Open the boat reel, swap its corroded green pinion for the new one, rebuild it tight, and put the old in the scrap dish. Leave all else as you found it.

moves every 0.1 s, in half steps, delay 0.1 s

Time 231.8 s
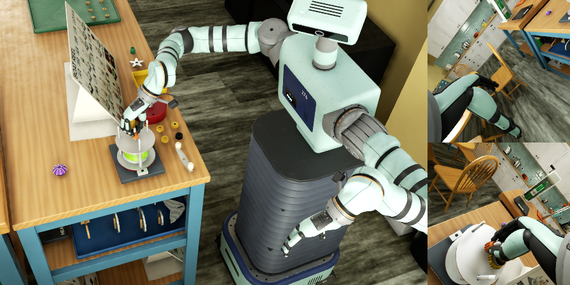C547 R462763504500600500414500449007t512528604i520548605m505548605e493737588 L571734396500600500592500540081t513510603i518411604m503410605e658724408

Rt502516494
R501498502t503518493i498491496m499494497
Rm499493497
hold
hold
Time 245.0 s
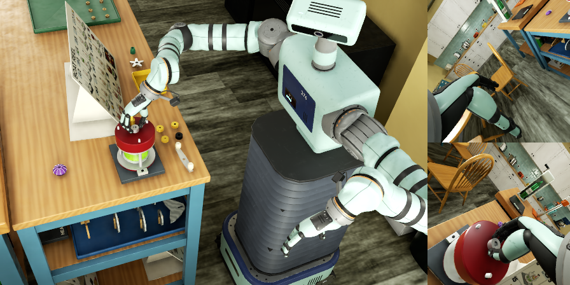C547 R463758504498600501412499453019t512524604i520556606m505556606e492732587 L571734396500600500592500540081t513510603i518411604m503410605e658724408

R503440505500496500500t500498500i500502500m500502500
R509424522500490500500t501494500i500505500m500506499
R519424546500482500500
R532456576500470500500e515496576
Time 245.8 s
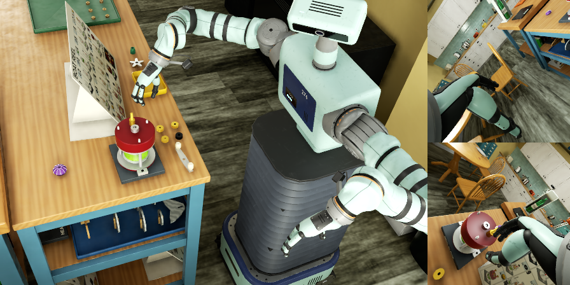C547 R472748525498600500435499424032t512518604i520561605m505562605e500733614 L572734396500600500592500540081t513510603i518411604m503410605e659724408

R519598546501458497500e545572551
R518590538501462497500e541566535
R515580533501466497500e536554526
R513568529502472499500
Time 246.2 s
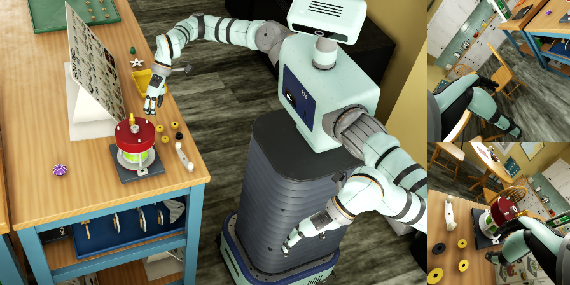C547 R476769535500600500461500408032t512518604i520561605m505562605e510747623 L571734396500600500592500540081t513510603i518411604m503410605e658724408

R511558526500476500500
R507542519500482500500
R506528512500488500500
R505514506500492500500
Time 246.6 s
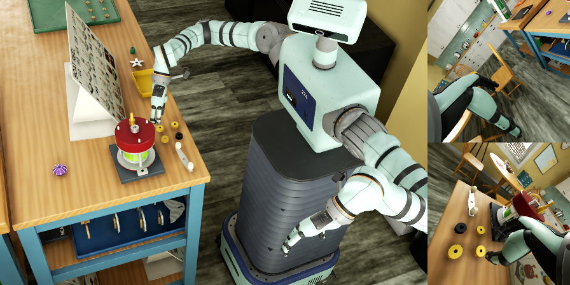C547 R478781540500600500477500403032t512518604i520561605m505562605e515753626 L571734396500600500592500540081t513510603i518411604m503410605e658724408

R502504504
hold
hold
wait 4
R502498499
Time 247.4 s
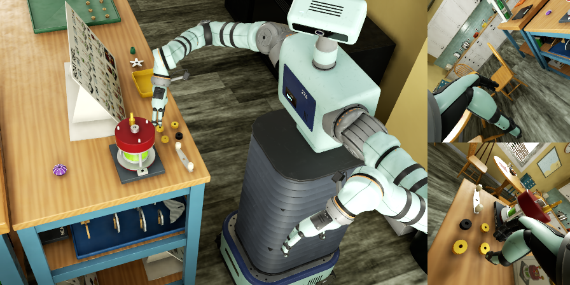C547 R478783540500600500479500402032t512518604i520561605m505562605e515753626 L571734396500600500592500540081t513510603i518411604m503410605e658724408

hold
hold
hold
R503516501
R504536500
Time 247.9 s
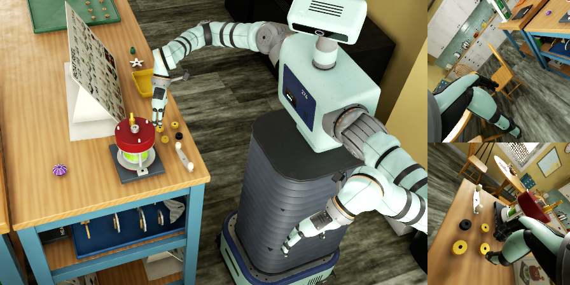C547 R478784540500600500479500402032t512518604i520561605m505562605e515754626 L571734396500600500592500540081t513510603i518411604m503410605e658724408

R503540501
R501532502t500502501i500497500m501498501
R503520501t500508501i500494500m501492501
R503510501t500510500m500489500
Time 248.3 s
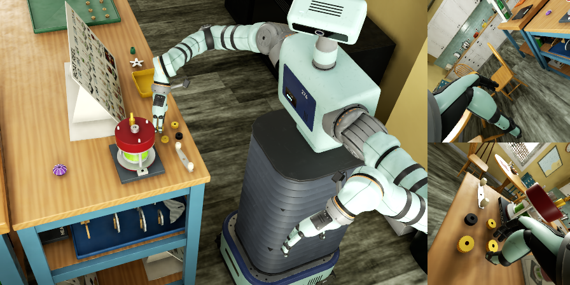C547 R478792540500600500479500402030t513518604i520560606m505561605e517759625 L571734396500600500592500540081t513510603i518411604m503410605e658724408

R501502502t500506500i500494500m500494500
Rt500501500
Rt501508498i499497499m500496498
Rt501515495i499495498m499492497
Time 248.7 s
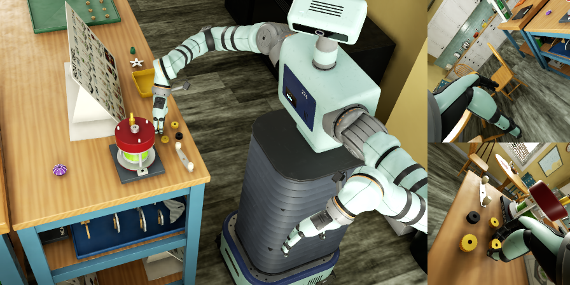C547 R479793540500600500479500402019t513523605i520554606m506555606e518759625 L571734396500600500592500540081t513510603i518411604m503410605e658724408

Rt502520493i499493497m499490496
hold
R501492502t500514495i499494498
R501464502t500512497i499495499m500491497
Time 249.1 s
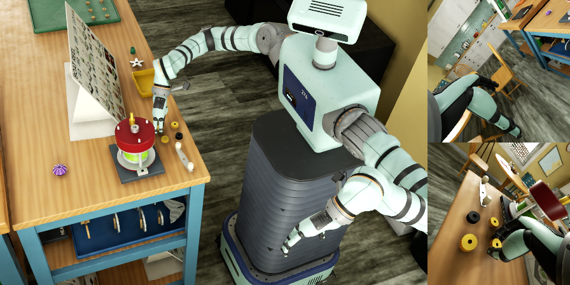C547 R479793540500600500479500402016t513526604i520553605m505555606e517759625 L571734396500600500592500540081t513510603i518411604m503410605e658724408

R501434497500498500500e478470498
R497408481502488499500e460460480
R492392463502476499500
R489388449500468500500t500515495i499495498m500491496
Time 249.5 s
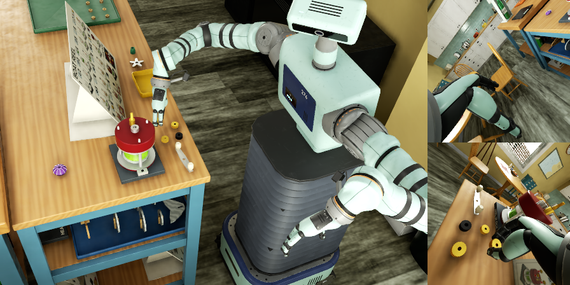C547 R478777537500600500486500401016t513525605i520553605m505555606e509749621 L571734396500600500592500540081t513510603i518411604m503410605e658724408

R487390444498464501500t500517494i499494498m500490496
R487394439498462501500t500519493i499493498m500489495
R485400431500462500500
R481420415500462500500
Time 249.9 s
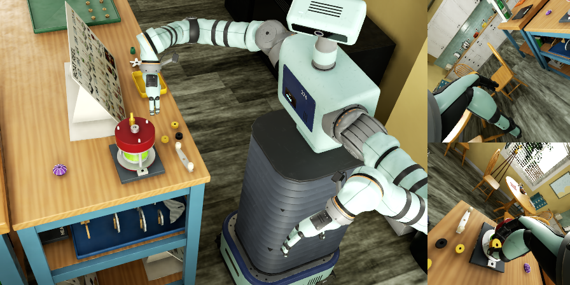C547 R475756525500600500510500401016t513525605i520553605m505555606e499739609 L571734396500600500592500540081t513510603i518411604m503410605e658724408

R478444401498460501500
R477470399498464501500
R479494407498470501500
R485518431498478501500
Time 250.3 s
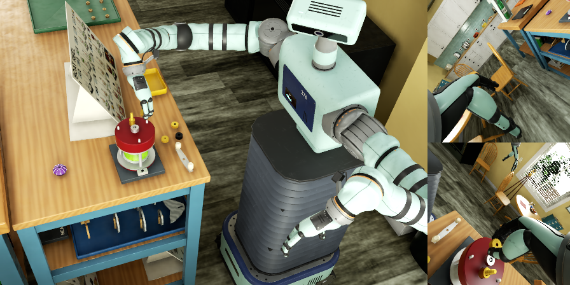C547 R469744502501600501542500409016t513526604i520553605m506555606e492728575 L571734395500600500592500540081t513510603i518411604m503410605e658724408

R491534457499486503500
R495538482499494503500
R499534498
R502520504t500515495i499495498m499490496
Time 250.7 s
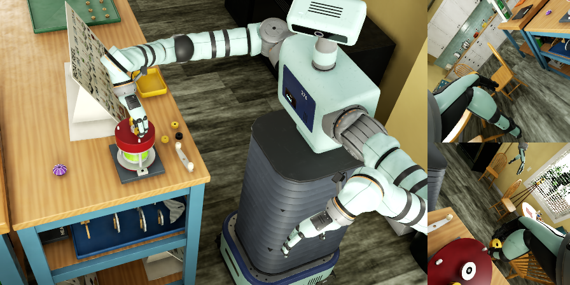C547 R467751493500600501550500414016t513526604i520553605m506555606e493731567 L571734396500600500592500540081t513510603i518411604m503410605e658724408

R502506504t500512496i499496498m499491496
Ri499496499
Rt500513496
Rm500492497
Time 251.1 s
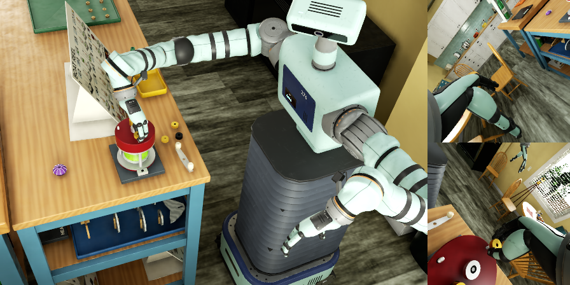C547 R467753493500600500550500413016t512525604i520553605m505555605e493732567 L571734396500600500592500540081t513510603i518411604m503410605e658724408

hold
hold
hold
hold
R502498504
